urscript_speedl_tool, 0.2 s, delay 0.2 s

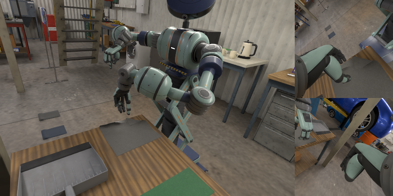R -196 323 993, -11 99 -13, -64 -17 -75, 0, tips 21 44 80, 18 48 125, 6 44 74, -10 40 66. L -70 447 698, 19 94 -29, 53 -35 -77, 49, tips 15 -15 124, 24 -79 125, 6 -79 125, -10 -40 66. Camera 1379, 4 46 89, 100 -9 0

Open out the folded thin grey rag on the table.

speedl(in_tool([0.000, 0.000, 0.000, 0.00, 0.00, 0.00]), a=5) # right
rq_move(255) # right
set_thumb([0.000, 0.000, 0.000]) # right
set_index([0.000, 0.000, 0.000]) # right
set_middle([0.000, 0.000, 0.000]) # right
set_ring([0.000, 0.000, 0.000]) # right
speedl(in_tool([-0.006, 0.155, 0.100, 0.62, 0.03, 0.01]), a=5) # left
rq_move(124) # left
set_thumb([0.000, 0.000, 0.000]) # left
set_index([0.000, 0.000, 0.000]) # left
set_middle([0.000, 0.000, 0.000]) # left
set_ring([0.000, 0.000, 0.000]) # left
